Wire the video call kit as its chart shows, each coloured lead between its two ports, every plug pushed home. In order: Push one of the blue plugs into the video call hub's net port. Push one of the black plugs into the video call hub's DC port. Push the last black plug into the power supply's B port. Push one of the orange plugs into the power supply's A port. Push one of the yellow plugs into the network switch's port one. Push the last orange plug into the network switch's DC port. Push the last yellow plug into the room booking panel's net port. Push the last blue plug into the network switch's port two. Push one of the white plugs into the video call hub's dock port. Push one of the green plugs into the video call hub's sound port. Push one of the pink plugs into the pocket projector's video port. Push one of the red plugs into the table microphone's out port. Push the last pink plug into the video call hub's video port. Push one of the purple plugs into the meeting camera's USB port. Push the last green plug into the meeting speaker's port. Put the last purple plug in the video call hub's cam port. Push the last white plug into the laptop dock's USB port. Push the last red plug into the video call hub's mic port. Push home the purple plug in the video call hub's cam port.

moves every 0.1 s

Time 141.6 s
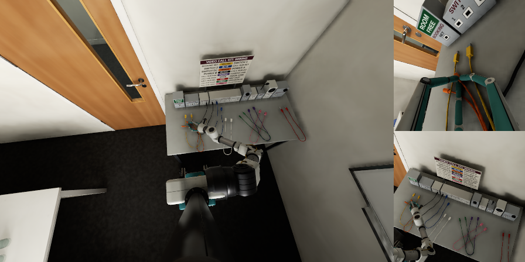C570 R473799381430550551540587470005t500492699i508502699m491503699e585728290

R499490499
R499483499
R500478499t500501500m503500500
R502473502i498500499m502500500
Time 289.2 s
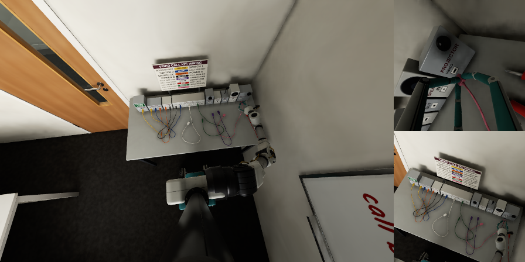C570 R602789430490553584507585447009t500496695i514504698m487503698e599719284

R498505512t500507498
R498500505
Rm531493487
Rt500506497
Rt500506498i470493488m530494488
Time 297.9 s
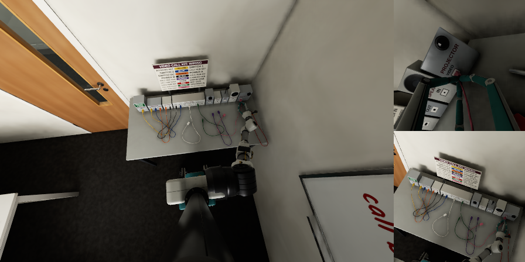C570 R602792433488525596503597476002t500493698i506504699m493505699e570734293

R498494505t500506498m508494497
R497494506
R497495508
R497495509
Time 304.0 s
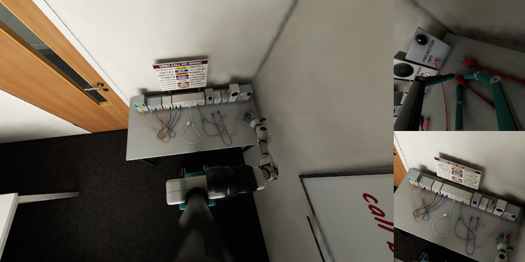C570 R614798403487553584509585448026t500481699i517509699m483509699e601725261

R499500499
R499501500t500505500m504498500
R499501500t500501500i500501500m500501500
Rt500504499i495498499m505498499
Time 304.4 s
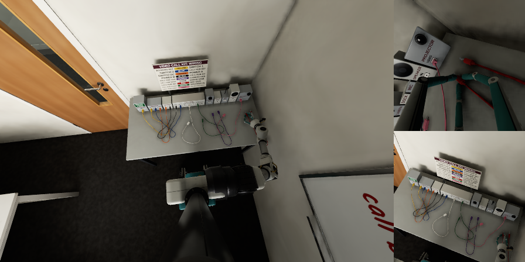C570 R614798403487553584509585448016t500486699i513506699m487506699e601726262

Rt500508497i490495497m510496497
Rt500510496i486494495m513494495
hold
Rt500503499i491497497m509497497
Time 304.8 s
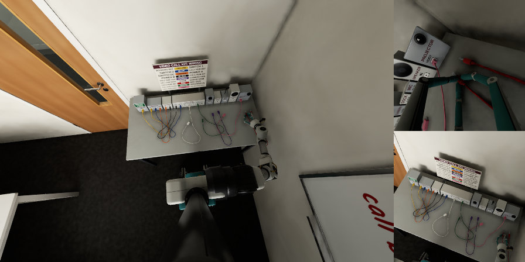C570 R614799403487553584509585448009t500491697i512504698m488504698e600726262

Rt500504499i489496496m511497497
Ri488496496m512496496
hold
hold
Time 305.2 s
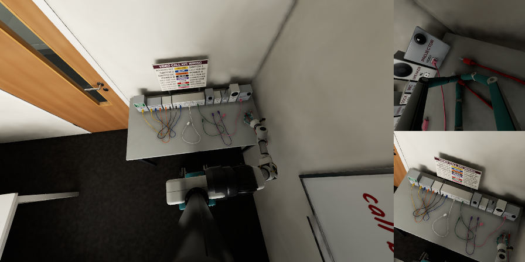C570 R614799403487553584509585448010t500491698i511504698m488504698e600726262

R500492499m511497496
R500486499i489496496
R499480499
R497477499t500503499i489497496
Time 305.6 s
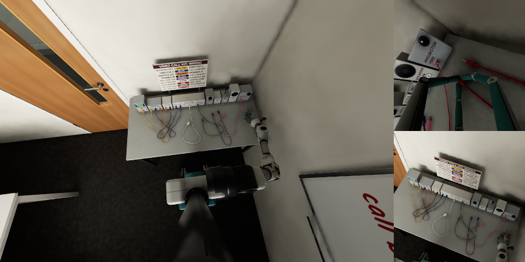C570 R614795403487553584509585448010t500491697i512504698m488505698e603724260

R492471500
R482467502
R465468506
R449475509501500500500
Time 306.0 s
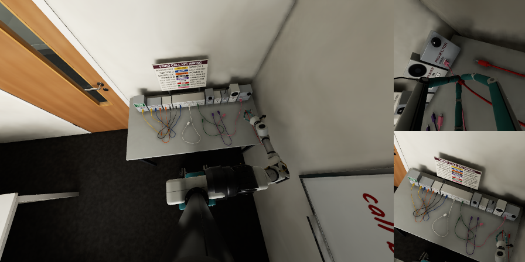C569 R607785404487553584509585448010t500491697i511505698m488504698e611715259

R439484511501501501500
R437491510502501501500m511498496e515469532
R436496510e508474538
R434500510501501500500e498486538
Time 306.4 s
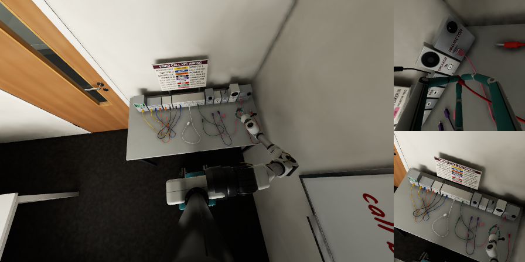C570 R587783409488551585507586450010t500491697i511505698m488505698e617703269

R433505513500502500500i488496496m512497496
R436509517
R447512522
R461514526
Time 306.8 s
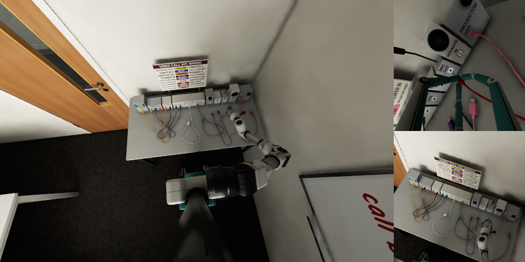C570 R567786415490551585506586449010t500491697i511505698m488505698e612705281

R476514525
R487512521
R494507514i488497496
hold
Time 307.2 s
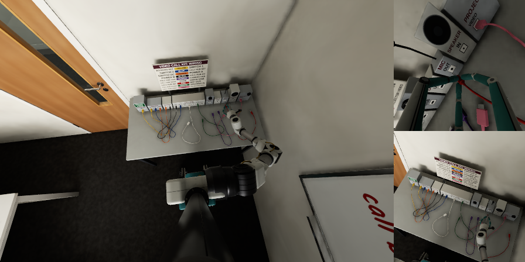C570 R563790422490551585506586449010t500491697i511505698m488505698e605711287

R499500502
hold
hold
hold
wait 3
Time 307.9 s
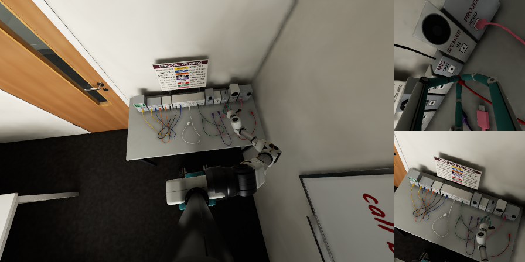C570 R563791422490551585506586449010t500491697i511505698m488505698e604712288

R498495502500507500500
R497494505500512500500
R495494507499511500500
R496498507
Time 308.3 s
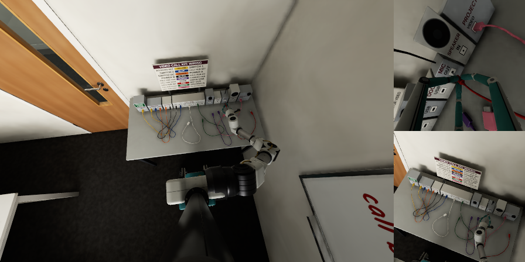C570 R563790424497551586501586449010t500491697i511505698m488505698e602712290

R497500505
R498501504
R498500503
R498499503i487497495
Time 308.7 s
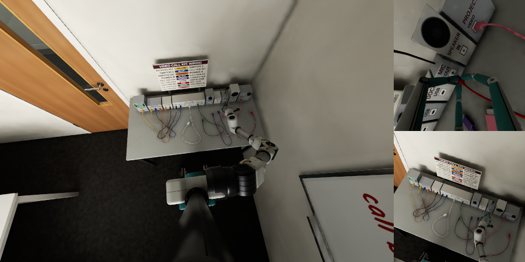C570 R563790426499552585500585448010t500491697i511505698m488505698e601712292

R498499504
R498498506m513498496
R498498508
R498497509i487496495m514497495
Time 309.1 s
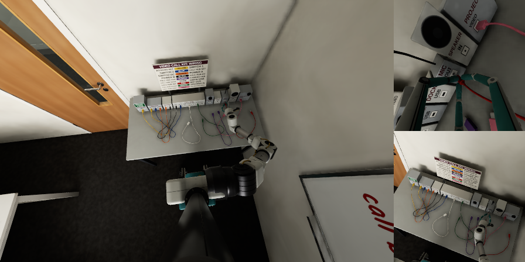C570 R563791428499552585501585448010t500492697i511505698m488505698e600713294

R498498509i486496495
R498497509
R498497510
R498497511m513495496
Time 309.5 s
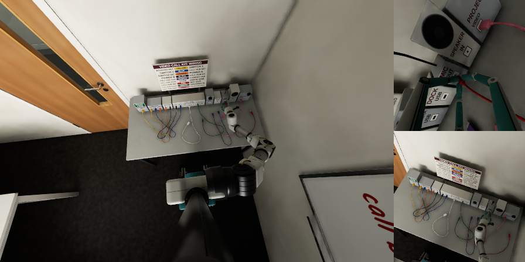C570 R562791431499552585501585448009t500492697i511506698m489506698e598713296

R498498508
Rt500501500
Rm512495496
hold
R499497504
Ri485495495m512494496
R499497503i493497498m506497498
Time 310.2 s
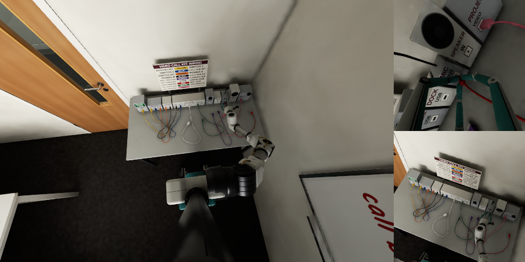C569 R562791432499552585501585448009t500493697i511506698m489507698e597713297

R499497501i500500501m500500501
R499497500t500499500i501500500m499500500
Rt500498500i501501500m499501500
R500499497503499500500t500496500i501501499m499501499
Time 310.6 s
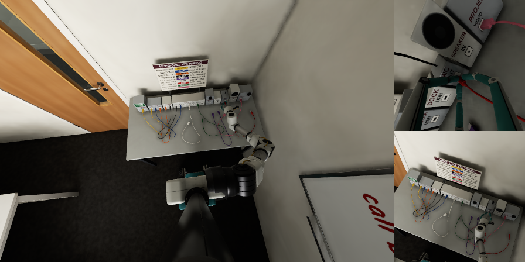C570 R562790432499552585501585448013t500492697i514507699m487508698e597713296

R500500494507498500500m499501500
R500501491511497501500i501501500
R501503489512496501500i500501500e490527474
R503504488512496501500i499500500m501499500e492520480
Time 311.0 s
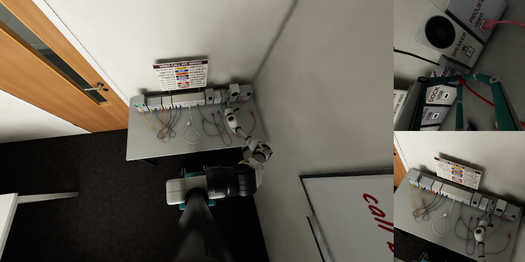C570 R562790431496542591501591458016t500489697i514508698m486509698e595719291

R503506488512496500500t500497501e498508490
R502506488512496500500t500496501i500500501m500500501e502498499
R500505488513495501500m500501500e504492507
R500502490511495501500i501501500e504490509
